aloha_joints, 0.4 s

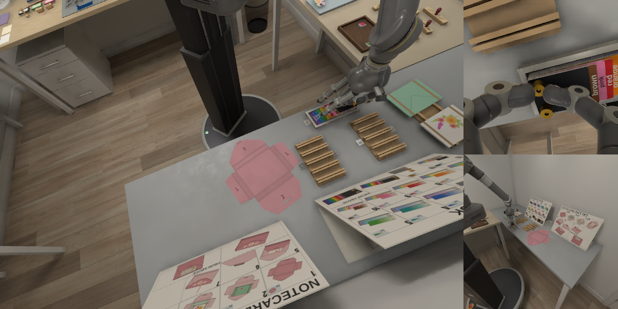R joints -37 71 -42 105 66 47 77, 565 21 840, 0 1 -100, -80 -60 -1, 7, tips 0 -18 158, 30 108 169, 0 12 161, -30 109 169. Torso joints 925. Base. Camera 562 -574 1516, -35 26 -90, 81 57 -16
[-0.643, 1.231, -0.731, 1.826, 1.146, 0.825, 1.344, 0.05, 0.000, -0.018, 0.158, 0.030, 0.108, 0.169, 0.000, 0.012, 0.161, -0.030, 0.109, 0.169, 0.925, 0.000, 0.000, 0.000]

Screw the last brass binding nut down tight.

[-0.739, 1.324, -0.851, 1.822, 1.218, 0.968, 2.115, 0.00, 0.000, -0.006, 0.151, 0.030, 0.105, 0.172, 0.000, -0.009, 0.148, -0.030, 0.104, 0.171, 0.925, 0.000, 0.000, 0.000]
